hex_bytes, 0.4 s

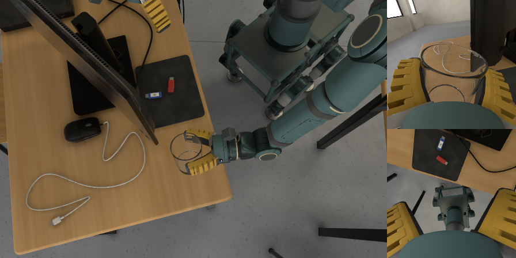R -132 554 450, 0 100 0, -66 0 75, 87. L -47 757 179, -100 3 -8, -7 29 95, 68. Camera 1643, -4 95 30, 100 4 0

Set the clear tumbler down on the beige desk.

80080080080080080000A5FA7207AC76188C4C3545
